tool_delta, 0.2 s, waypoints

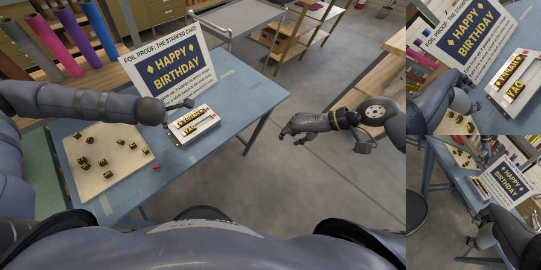R 310 478 272, -5 100 2, -93 -5 37, 21, tips 15 22 125, 15 72 126, 7 43 74, -10 40 66, -21 39 59. L -148 478 356, -1 100 4, 32 5 -95, 22, tips 15 -21 125, 15 -72 125, 6 -44 74, -10 -40 66, -22 -39 59. Base. Camera 600, 0 85 52, 100 0 0

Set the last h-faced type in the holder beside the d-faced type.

R500500500500500500501t500500500i500500500m500500500r500500500l500500500 L500500500500500500499t500500500i500500500m500500500r500500500l500500500 B500500564
